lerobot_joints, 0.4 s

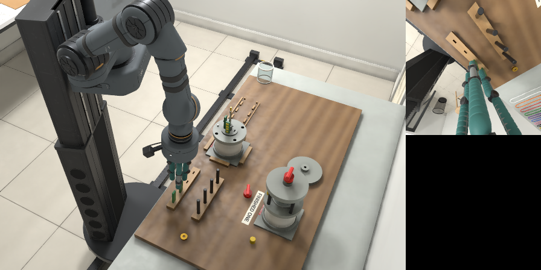R joints 94 -71 45 125 -5 16 -96, 307 -266 92, -7 3 -100, 93 -35 -8, 26. Torso joints 906. Base. Camera 482 -1013 1070, -9 69 -72, 99 13 0
{"j1.pos": 93.5, "j2.pos": -70.7, "j3.pos": 45.5, "j4.pos": 124.9, "j5.pos": -4.9, "j6.pos": 16.3, "j7.pos": -95.8, "grip.pos": 21, "t1.pos": 906.3, "forward.pos": 0.0, "left.pos": 0.0, "turn_left.pos": 0.0}

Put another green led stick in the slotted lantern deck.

{"j1.pos": 93.4, "j2.pos": -70.6, "j3.pos": 47.9, "j4.pos": 124.1, "j5.pos": -4.4, "j6.pos": 14.6, "j7.pos": -95.4, "grip.pos": 21, "t1.pos": 906.4, "forward.pos": -0.1, "left.pos": -0.2, "turn_left.pos": 0.0}
